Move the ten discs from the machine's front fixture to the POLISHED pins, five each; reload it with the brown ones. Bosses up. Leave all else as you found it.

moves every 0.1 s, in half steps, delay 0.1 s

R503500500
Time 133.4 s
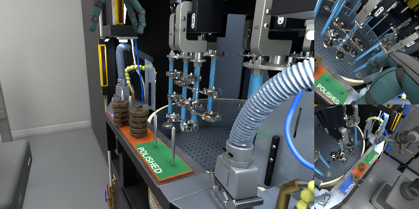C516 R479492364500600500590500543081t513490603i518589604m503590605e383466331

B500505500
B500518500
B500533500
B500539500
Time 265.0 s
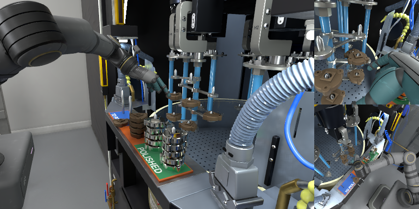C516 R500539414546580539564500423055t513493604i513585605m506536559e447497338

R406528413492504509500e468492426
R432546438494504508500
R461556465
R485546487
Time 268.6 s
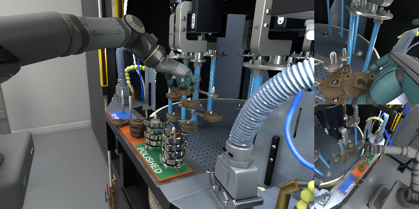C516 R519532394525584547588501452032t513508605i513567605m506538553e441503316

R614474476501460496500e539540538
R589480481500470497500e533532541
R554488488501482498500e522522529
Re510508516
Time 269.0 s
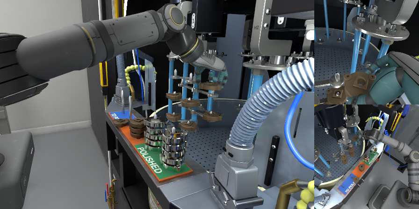C516 R539527390513584552597500475032t514508605i513567605m506538553e447510321

hold
hold
hold
hold
R504498517
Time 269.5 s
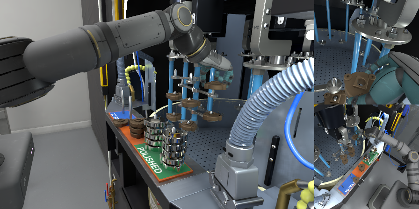C516 R541527389512584553597500477032t514508605i513567605m506538553e449511324

R510498535
R513498553
R515498560
R515500557
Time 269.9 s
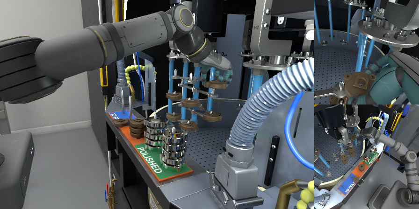C516 R543527395512584553597501478032t514508605i513567605m506538553e450510327

R511504549t501521497
R507514532
R503524515
R500534506
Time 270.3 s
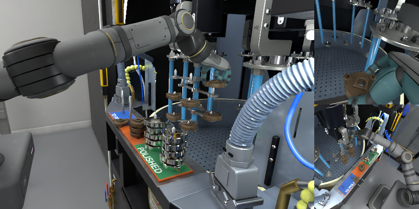C516 R545528402512584553597501477032t513508605i513567605m506538553e452510335

R500538500
R501530498
R500516500
hold
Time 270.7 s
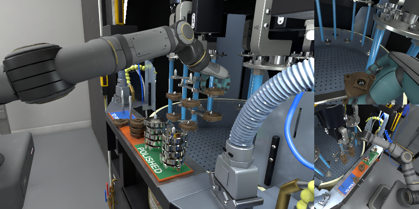C516 R545534403512584553597500477032t513508605i513567605m506538553e453513334

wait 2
Rt501516499i501485498
R500496497t500505500i500495500
R498488496t500499500i500501500
R498478493t500499500i500501500
R496472483t500499500i500502500
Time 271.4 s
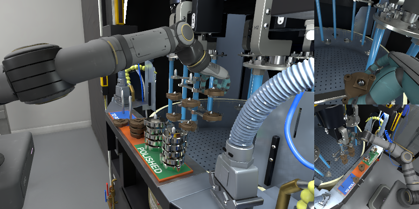C516 R545534403512584553597500477035t513506605i513569605m506538553e453513334

R493474474t500498500i500502500
R491482458t500495500i500506500m500499502
R482488446500498500500t500490500i500511500m500499505e484502450
R455496444496492499500t500488500i500514500m500498506e474504428
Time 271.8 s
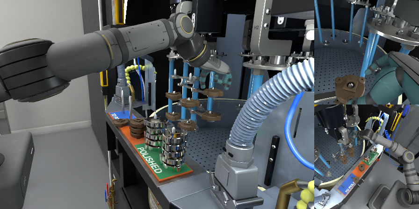C516 R544530398512584553597500477040t513503605i513573605m506538554e452511331

R426504451493484499500m500499506e464508412
R398512475489474501500t500496500m500500505e457504414
R381518499486468501500
R372524516486464501500
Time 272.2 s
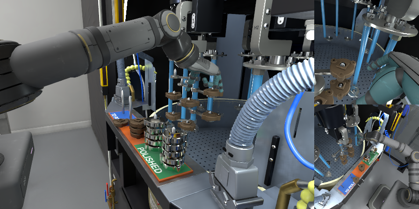C516 R534530391509585551599499484056t513493604i513585605m506536560e447512318

R369526523486464501500
R369528526486464501500
R368528527485464503500e468506460
R368528527483464501500
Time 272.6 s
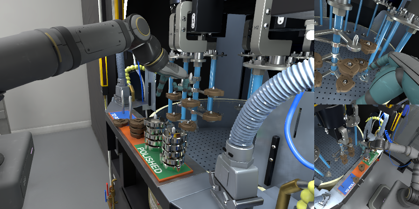C516 R510535394499590544600498506055t513493604i513585605m506537562e440511308

R373532527485464503500
R398552522489470501500
R429574516492478501500
R461582509
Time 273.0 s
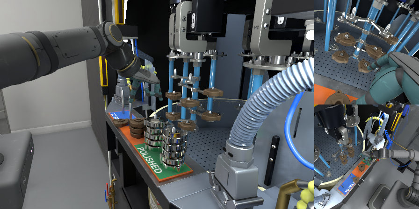C516 R491541397492593536597499524056t513493604i513585605m506537562e435512303

R481572505
R493548502e501520496
hold
hold
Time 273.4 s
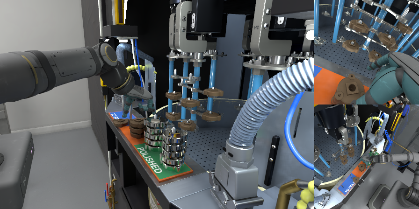C516 R487552398491593535596499528056t513493604i513585605m506537562e434516301

R500502500
hold
hold
R498516509t500506500i500494500
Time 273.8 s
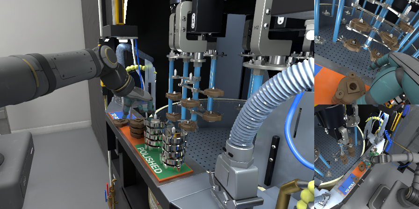C516 R487553398491593535596499528056t513493604i513585605m506537562e434517301

R497532516t500512500i500489500
R497538516t500512500i500488500
R498534512t500511500i500489500
R499522504t500503500i500498500
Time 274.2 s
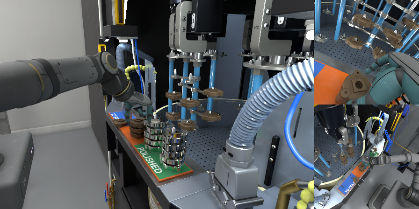C516 R487557400491593534596500528038t513504605i513574605m506537562e435517302

Rt500506500i500494500
Rt501512499i501489499m500500498
Rt501519498i502482498m500500497
Rt501519498
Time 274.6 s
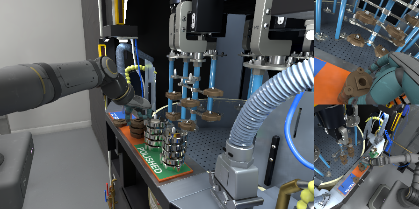C516 R486559400491593535596500528032t513508604i513568605m506537561e436518302

Rt501521497i502480497m500500497
hold
Rm500500497
R502494501
R502486501
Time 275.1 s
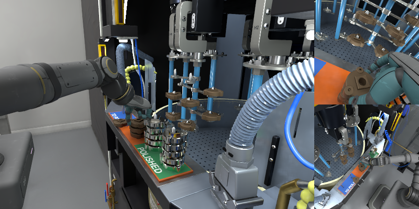C516 R486559400491593535596500528031t513509605i514568605m506537557e436518302

R502480501i501480496m500500498
R500474500
R500458500e500492503
R501434498m500501498e499484504
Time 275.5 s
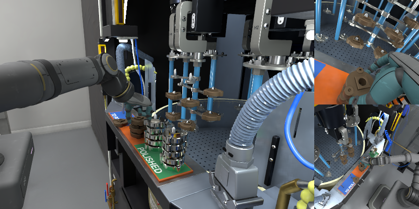C516 R486557401491593534596500528031t512509605i513568605m506537555e436517302

R510404498502504501500e501470511
R525386495499510502500e506458521
R554388488499522502500
R585400483500534500500
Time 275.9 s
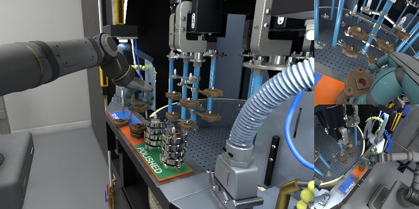C516 R488544400491593535597500526031t512509605i513568605m506538553e436513304

R606412476500544500500
R614418476501548498500
R617422475501550498500
R614424476501548498500
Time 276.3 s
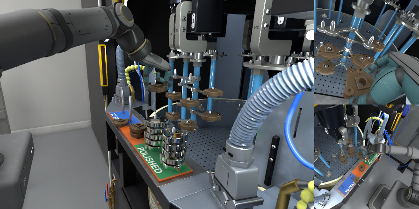C516 R503529397498593536600501505031t512509605i513568605m506538553e439504311

R599434478500542497500
R577448483500532497500
R547468487500520497500t503521497
R524484494
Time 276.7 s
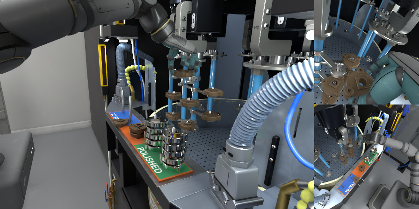C516 R520518394506593535598501481031t512509605i513568605m506538553e443498323

hold
R503496500500502500500
R501498498
hold
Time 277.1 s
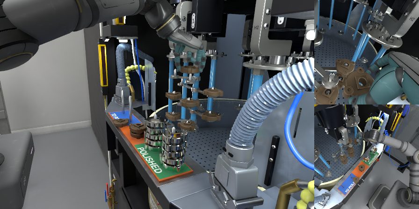C516 R523516393508593535597500477031t513509605i513568605m506538553e443498325

hold
hold
R504500517
R510500535
R513500553
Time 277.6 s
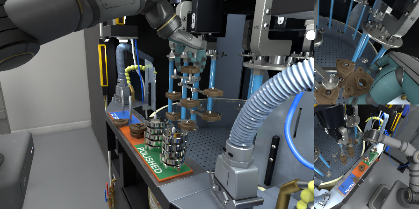C516 R524516394508593535597500476031t513509605i513568605m506538553e443498325

R514502561
R514504558
R513506550
R509514533
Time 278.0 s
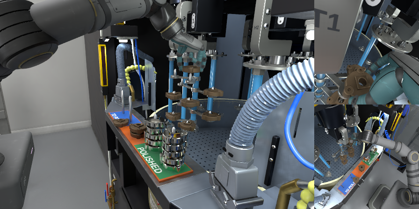C516 R526517404508593535597501476031t513509605i513568605m506538553e446498334

R504524517
R502534504e506518492
R500538500
R498530499
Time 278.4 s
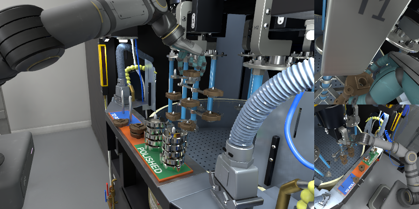C516 R527522407508593535597501476031t514509605i513568605m506538553e448499337

hold
hold
hold
R501500498
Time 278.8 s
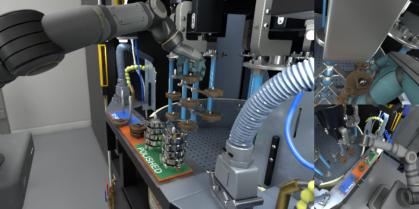C516 R527524407508593535597500476031t514509605i513568605m506538553e448501335

hold
Rt500511499i501490499
Rt501500500i500500501
R500490494t500499500i500501500
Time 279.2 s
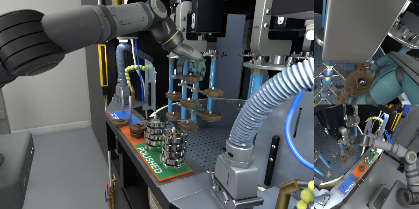C516 R527524407508593535597500476032t514509605i513568605m506538553e448501335

R497476485t500499500i500501500
R491468461t500498500i500502500
R480468431t500498500i500503500
R461478413t499493500i500508500m500499503
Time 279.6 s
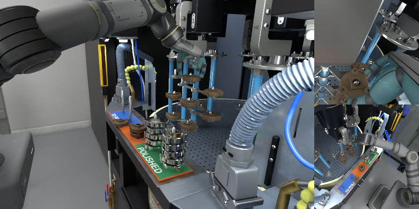C516 R526522405508593535597500476035t514506605i513570606m506538553e448500334

R438486412m500500505
R425492427m500500505e449494411
R429496448t499498500i500502500m500500505
R446498468499500502500t499500500m500499504
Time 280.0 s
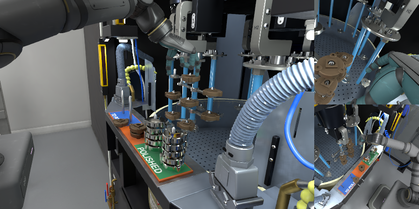C516 R517519390509593535597500476045t514500605i513578606m506538558e440498320

R469500484m500499504
hold
hold
R500500500
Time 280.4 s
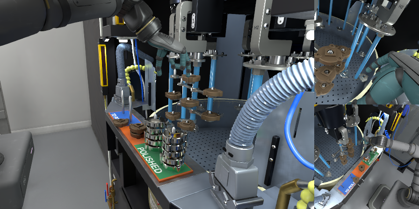C516 R511519387509593535597500476045t513500605i513578606m506536562e436497314

hold
hold
hold
hold
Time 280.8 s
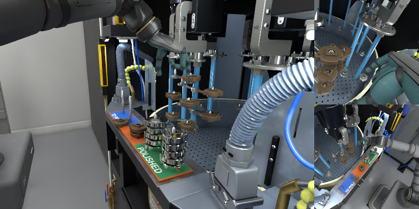C516 R511519387508593535597500476045t513500605i513578606m506536562e436497314

hold
R503498500501500498500
R508494499501500493500
R520486498503500484500
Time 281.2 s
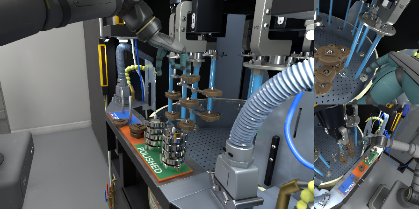C516 R512519387509593535597500476045t513500605i513578606m506536562e436497314

R533474499506500474500e498508490
R544460498511500462500e494512485
R551446496514498449500e494516479
R552428497514494439500e488518474
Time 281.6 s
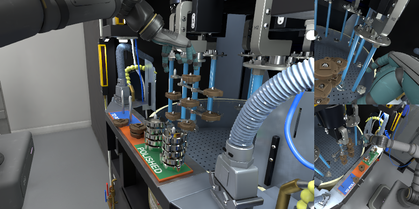C516 R517514387523589539596486476045t513500605i513578606m506536562e436498312

R546412502515488429500e486520470
R532398509516480422500
R510388516514470415500
R481384523509460411500e477530459
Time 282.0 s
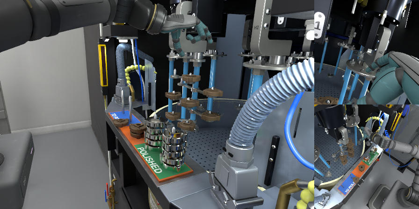C516 R525499387552571549585452480045t513500605i513578606m506536562e434501308

R449390533501450412500e472530458
R417408543489442413500e469530459
R388436550478434417500e469538459
R368474551465432424500e467540459
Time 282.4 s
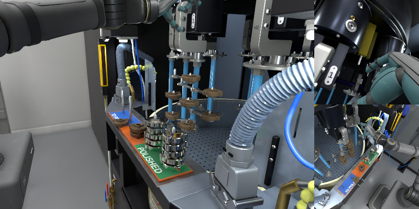C516 R517480393564541565555416499045t513500605i513578606m506536562e430505302

R356518547450432432500
R357562537435436443500e463538464
R367598522425442453500e461538465
R388630500414454462500e460534469
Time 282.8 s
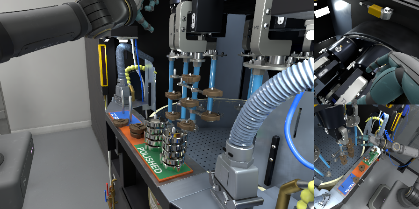C516 R494483401552538576513408537045t513500605i513578606m506536562e424511295

R414650475408468470500e461536472
R442654451406482479500e462536474
R467650431408496483500e463528479
R487636416412508486500e466526482
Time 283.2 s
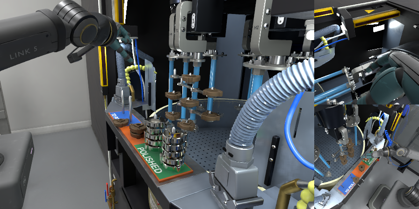C516 R480507396549564559488437577045t513500605i513578606m506536562e418517290

R500618406420518490500e466520485
R508596403428524492500e469516487
R513574404440526494500e474514491
R515554413450526495500e478510492
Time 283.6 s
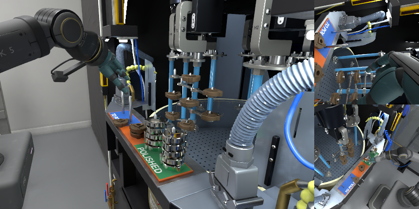C516 R480527380558578523494477597045t513500605i513578606m506536562e412522287

R512538429461522496500e484508494
R510524448471518497500e488504495
R504512470483512499500e494502498
hold
